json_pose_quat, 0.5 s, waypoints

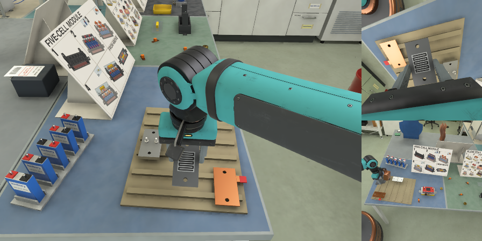R 350 -432 112, -3 -13 -99, 98 -19 -1, 57. Base. Camera 424 -61 541, -12 -75 -65, -99 14 2
{"arm": {"position": [0.350, -0.432, 0.112], "rotation": [0.039, 0.771, 0.633, -0.053], "gripper": 0.057}, "base": [0.000, 0.000, 0.000]}

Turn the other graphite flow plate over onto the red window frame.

{"arm": {"position": [0.351, -0.427, 0.126], "rotation": [0.168, 0.742, 0.614, -0.208], "gripper": 0.046}}
